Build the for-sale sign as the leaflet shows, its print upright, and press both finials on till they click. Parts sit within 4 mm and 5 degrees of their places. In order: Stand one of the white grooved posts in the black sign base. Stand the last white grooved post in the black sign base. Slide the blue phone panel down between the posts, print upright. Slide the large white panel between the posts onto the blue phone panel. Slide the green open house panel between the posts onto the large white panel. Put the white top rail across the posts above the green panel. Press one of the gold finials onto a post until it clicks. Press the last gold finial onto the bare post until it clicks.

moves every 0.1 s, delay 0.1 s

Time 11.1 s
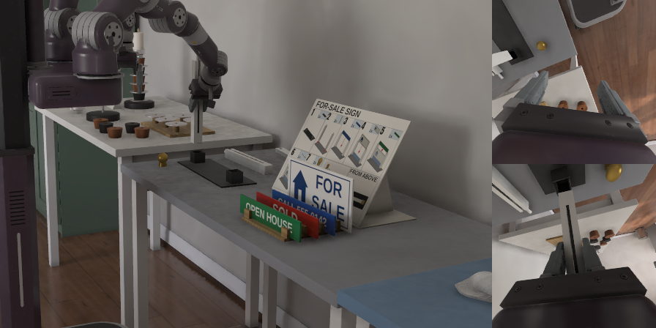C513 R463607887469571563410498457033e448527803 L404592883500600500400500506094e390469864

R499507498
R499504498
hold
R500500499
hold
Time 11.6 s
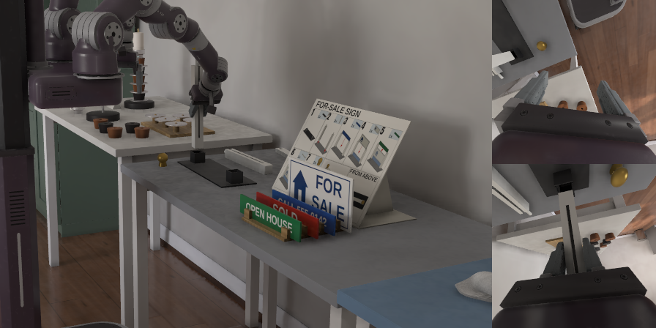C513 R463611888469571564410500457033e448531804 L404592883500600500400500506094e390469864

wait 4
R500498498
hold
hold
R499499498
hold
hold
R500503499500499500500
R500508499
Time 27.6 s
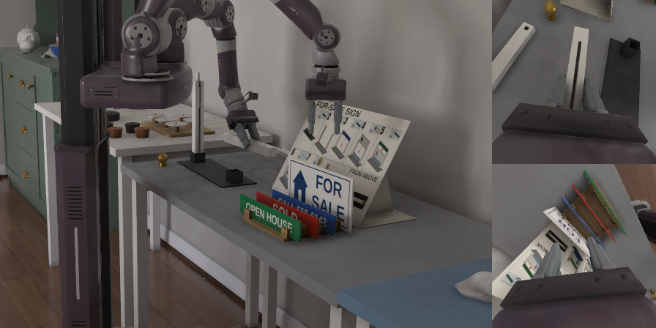C513 R551592717500600500400500502051e496494727 L511632880536571440419493442034e480527897

L526460513490471514500
L530465516489470514500
L530469517489469513500
L528471515488469513500
L526471512487468513500
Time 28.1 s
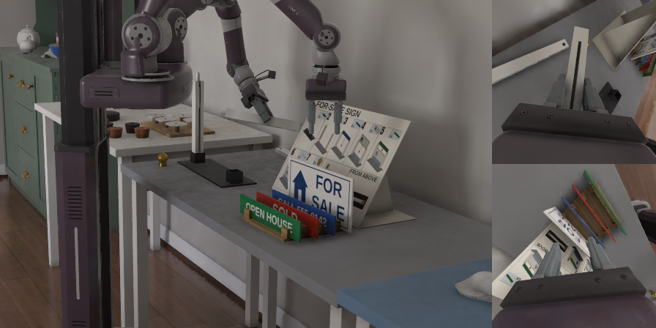C513 R551592718500600500400500502051e496494727 L525614888549571449464463414034e481511893

L521473503485469512500
L515475494484471512500
L506478484482472513500
L500481477480473513500
L494486471479474513500
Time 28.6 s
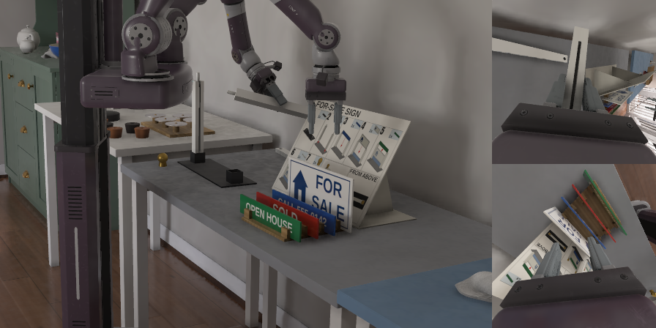C513 R551592718500600500400500502051e496494727 L534602886557571458522438425034e483499887

L489490468478476514500
L485493464477477516500
L483494463477477516500
L479497461478477517500
L476500458478478518500
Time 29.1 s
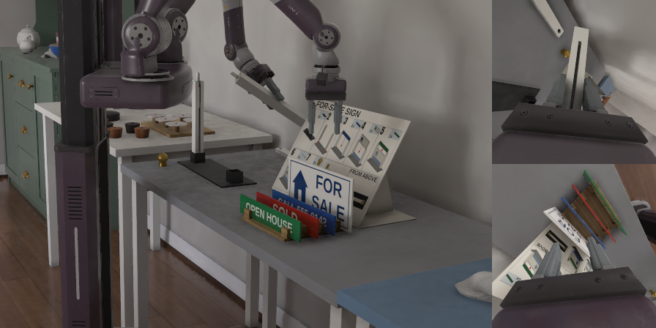C513 R551592717500600500400500502051e496494727 L528598868558569457565429473034e483491881

L473502456478480520500
L469503453478481521500
L464505450478482523500
L460508447479485524500
L457510447481488524500
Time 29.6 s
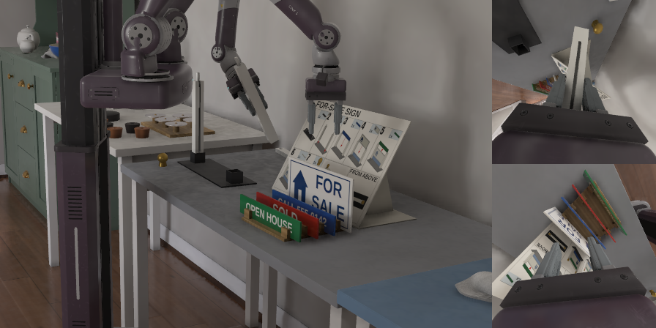C513 R551592717500600500400500502051e496494727 L513600844549571449587459526034e485489876

L456511450483490524500
L463514460487493520500
L473516473491496515500
L486515487495498508500
L495512496
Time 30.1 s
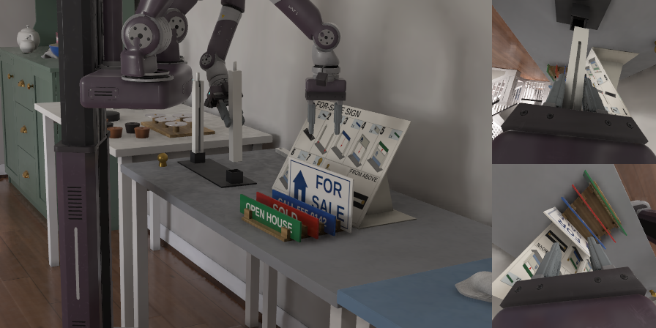C513 R551592717500600500400500502051e496494727 L496607823532571437590499544034e493500875

L498508500
L499504500
L499502500
hold
hold
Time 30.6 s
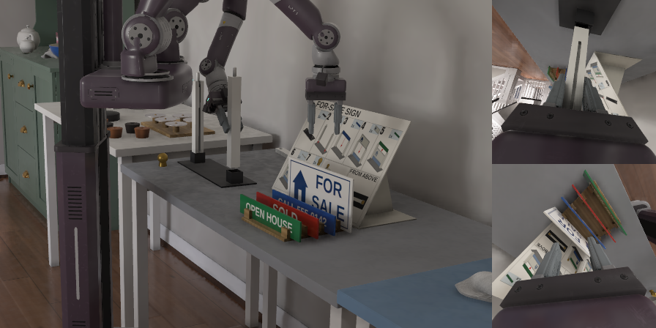C513 R551592717500600500400500502051e496494727 L495611823532571437590500545034e494505876

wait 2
L501502499
L502506498500501500500
L502509498
L500510499
L499509500
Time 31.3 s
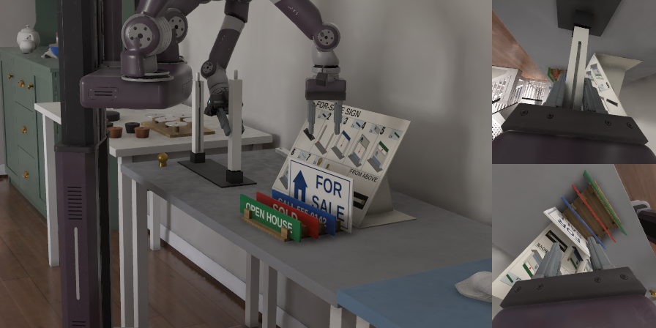C513 R551592717500600500400500502051e496494727 L496614823531571436590500544034e496508875

L499507500
hold
hold
L499499500
hold
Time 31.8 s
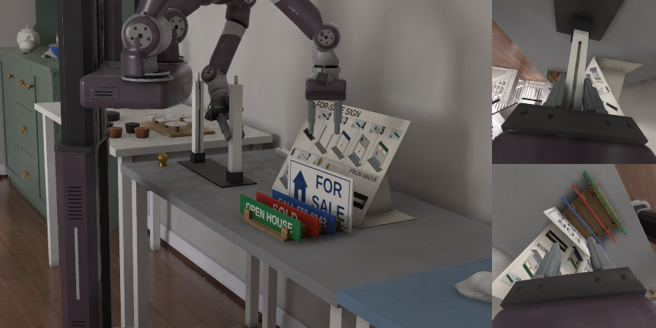C513 R551592717500600500400500502051e496494727 L496617823531571437590500544034e497511876

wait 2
L499505500
L499512500
L499515500
L499513500501500500500
L499508500
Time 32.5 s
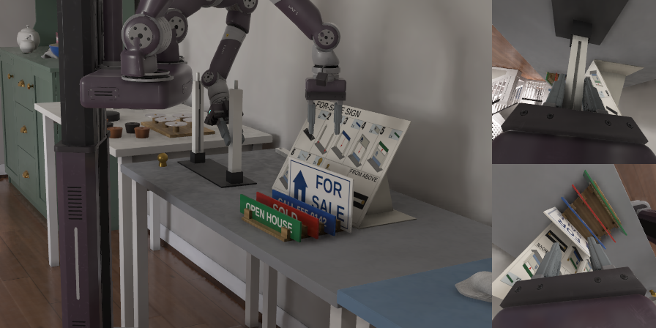C513 R551592717500600500400500502051e496494727 L496621823531571436590500544034e498516876

hold
hold
hold
L500502500500500500518
hold
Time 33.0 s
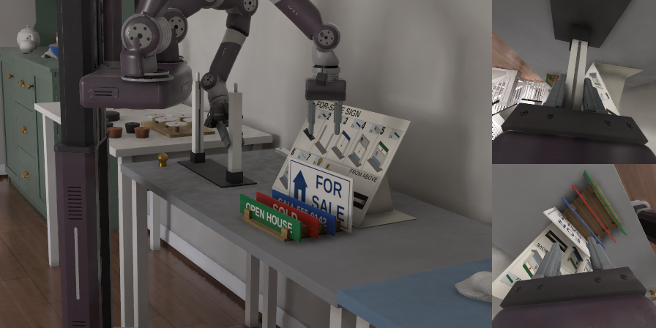C513 R551592717500600500400500502051e496494727 L496623823531571437590499544034e498518877

hold
hold
hold
hold
hold
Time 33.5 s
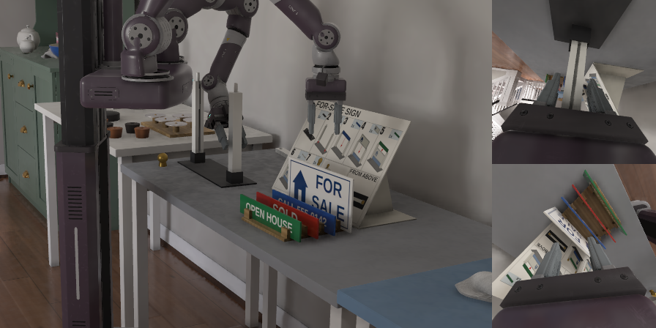C513 R551592717500600500400500502051e496494727 L496623823531571437590499544052e498519877

hold
hold
hold
L497494503
L495487506
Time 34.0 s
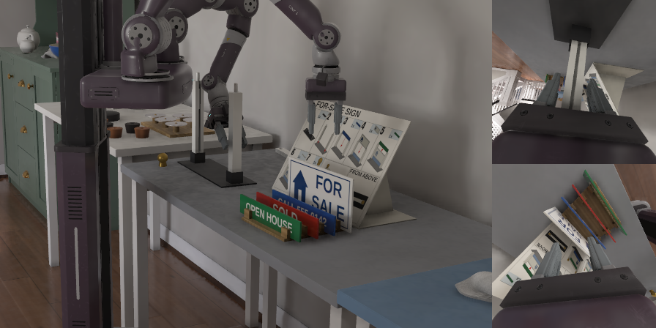C513 R551592717500600500400500502051e496494727 L497623823531571437590499544052e498518877

L493478511501501499500
L492473514501504499500
L491471517502511496500
L490472519503518493500
L489472520504524491500
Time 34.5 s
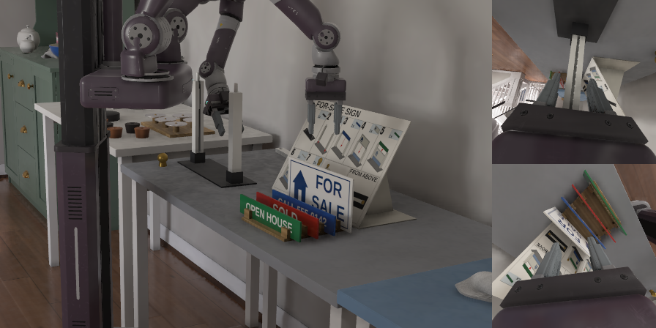C513 R551592717500600500400500502051e496494727 L493612829529571436593496538052e490505881

L488471519505527490500
L486469517506530488500
L484467516507533487500
L484468514508535488500
L485471512508536488500
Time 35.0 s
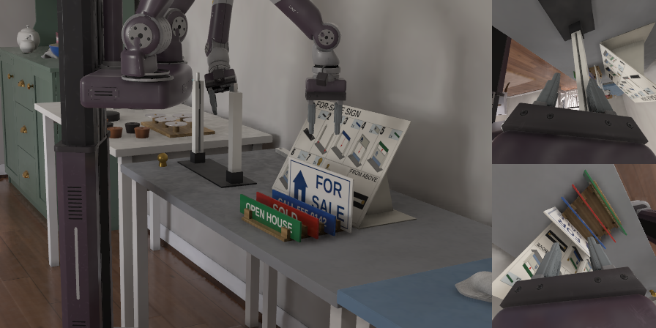C513 R551592717500600500400500502051e496494727 L487597839511575434596476489052e480484878

L487473510507536488500e486470469
L488474509507535488500e484473467
L490476507507535488500
L492478505508536487500
L495480504508536488500
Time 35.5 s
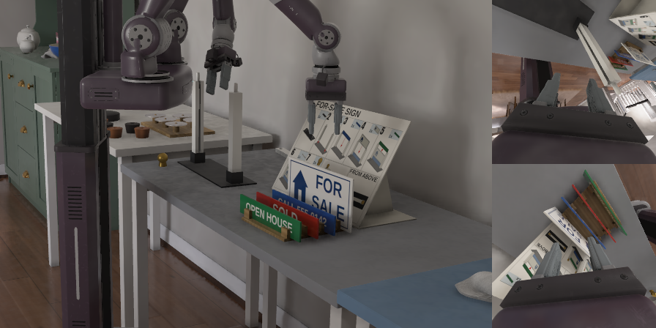C513 R551592717500600500400500502051e495494727 L481583845490584446564464432052e472468862

L498481502507535488500
L502483500507535488500
L505484498507535488500
L508485496507534488500
L511486492507534488500
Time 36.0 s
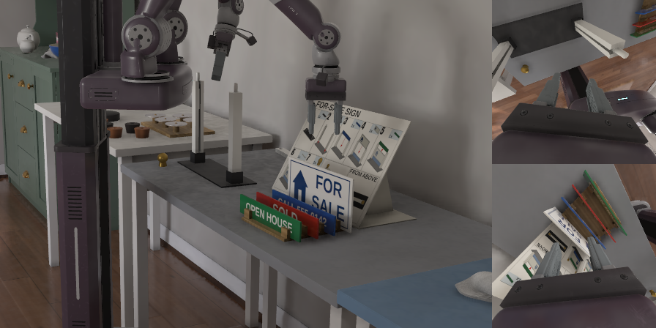C513 R551592717500600500400500502051e496494727 L481574846482593469501469405052e463459844

L515488487507534488500
L518490483507534489500
L519493478507531489500
L520496474506529490500
L519500469504526491500
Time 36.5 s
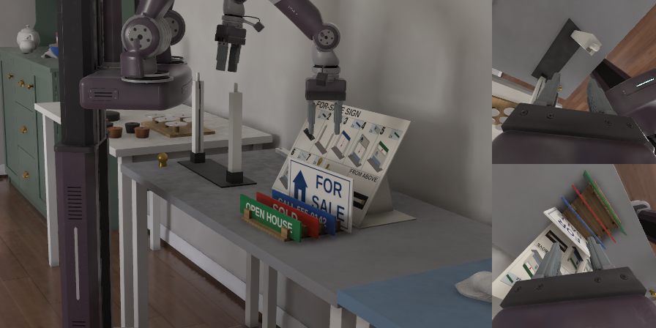C513 R551592717500600500400500502051e496494727 L490568838490599492441488420052e454456833

L519505464503523492500
L514515457501516495500
L510524452500510497500
L506536452499505499500
L503546456
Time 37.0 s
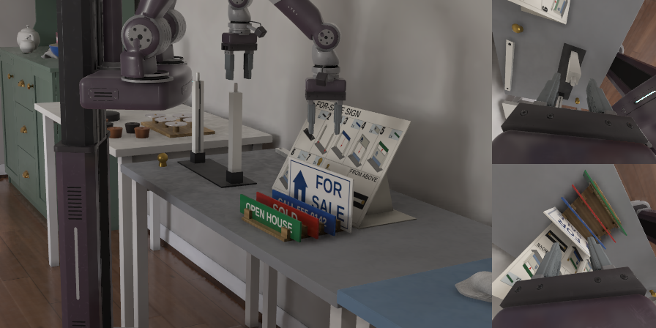C513 R551592717500600500400500502051e496494727 L499573818500600501415500447052e461458827

L501553464499500500500
L500556473
L499558481
R499499501 L499560486
L499560491499500499500
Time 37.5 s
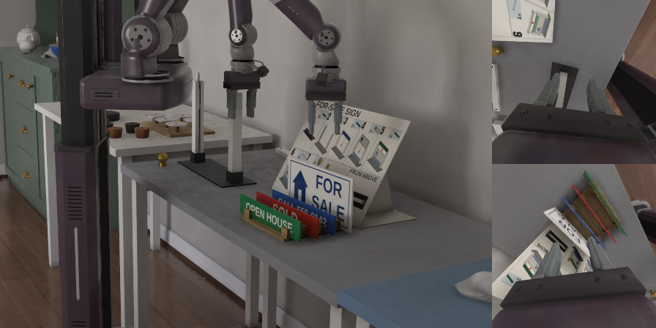C513 R551592717500600500400500502051e495494727 L501600800500600501414500449052e487475807

L499558494
L500550497
L499542499
L499536501
L498531502
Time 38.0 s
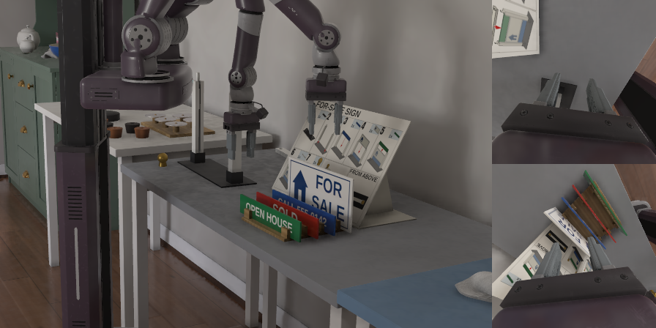C513 R551592717500600500400500502051e495494727 L501628796500600500413500450052e501500796

L499520501
L499509501
L499503501
hold
hold
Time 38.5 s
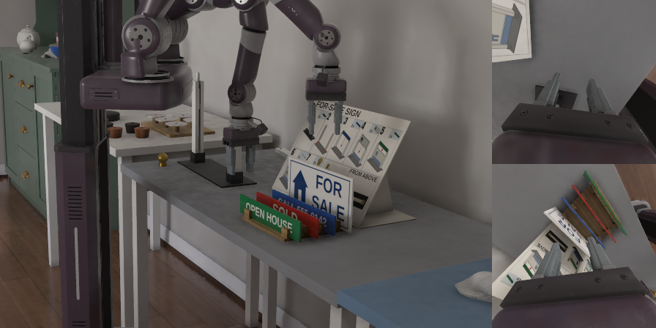C513 R551592717500600500400500502051e495494727 L501637796500600500414500449052e505510794

hold
hold
L499499501
L499499502
Le477499518
Le476500518
Le475499518
Le475499518
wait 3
R499495501e501497500 L500496501e501497502
R499489501e501491500 L500490501e501491502
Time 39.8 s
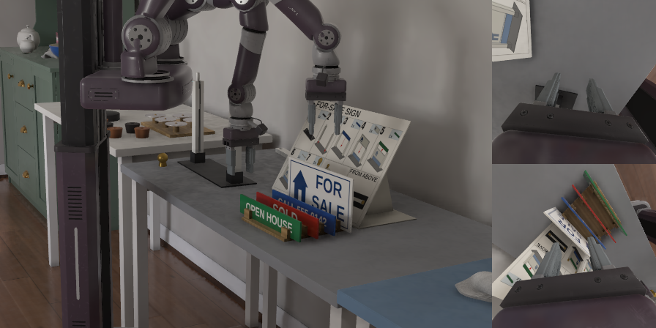C513 R551592717500600500400500502051e495494727 L501637797500600500414500449052e505510794

R499482501e501484500 L499483501e501484501
R499477501e500480500 L498478501e501479501
R499472501e499477500 L499473501e500474502
R499473501e500477500 L499473501e499474502
R499476500e501478500 L499476501e500477501
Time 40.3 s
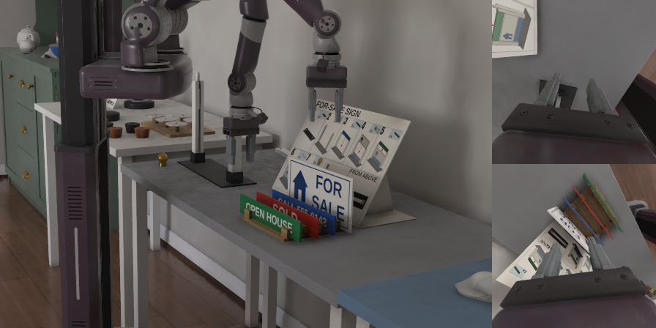C513 R551583717500600500400500502051e495485727 L501628797500600500414500449052e505501795

R499479500e501479500 L499478500e501479500
R499477501e501478500 L500477500e501478501
R499476501e501477500 L499477501e501477501
R499475501e501477500 L499476501e501477501
R498476501e501478500 L499476501e501477501
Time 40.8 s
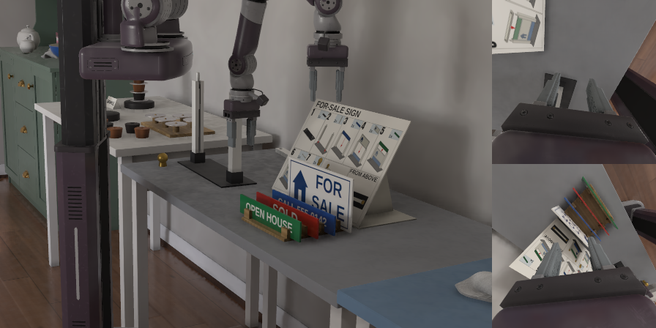C513 R551571717500600500400500502051e495473727 L501616797500600500414500449052e504489795

R499476501e501478500 L499477500e501478501
R499477501e501479500 L499478501e501478501
R499478501e501479500 L499478501e501479501
R499480501e501480500 L499480501e501481500
R499484501e503483499 L499484500e502485499
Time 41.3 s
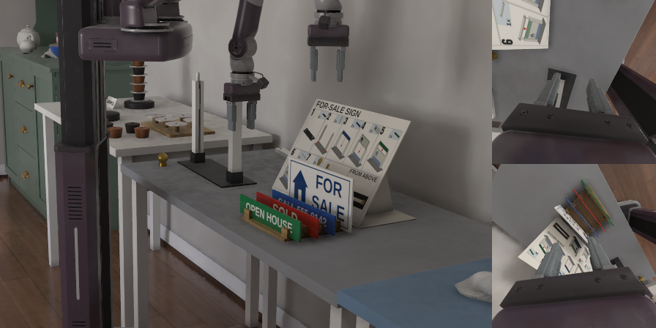C513 R551559717500600500400500502051e495461727 L501604797500600500414500449052e504477795

R498490501e503489500 L499491500
Re501496500
L499499501
hold
hold
